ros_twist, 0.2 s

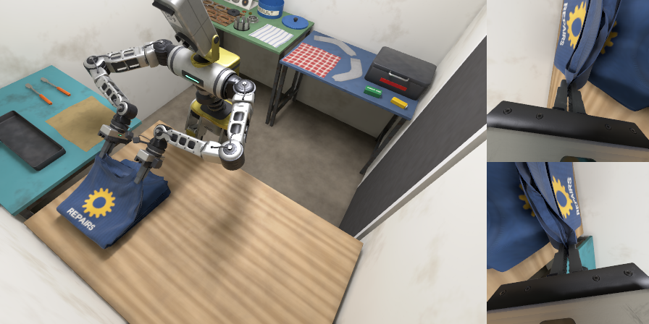R 532 -124 961, 79 1 -62, 62 1 79, 6. L 529 78 961, 79 1 -61, -61 -1 -79, 5. Base. Camera 782 662 1841, -53 -29 -80, -57 82 8

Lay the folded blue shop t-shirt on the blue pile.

right_twist: {linear: {x: -0.057, y: 0.002, z: -0.057}, angular: {x: -0.02, y: -0.07, z: 0.00}}
right_gripper: {position: 0.006}
left_twist: {linear: {x: -0.051, y: -0.001, z: -0.059}, angular: {x: 0.00, y: -0.08, z: -0.01}}
left_gripper: {position: 0.000}
cmd_vel: {linear: {x: 0.000, y: 0.000}, angular: {z: 0.00}}
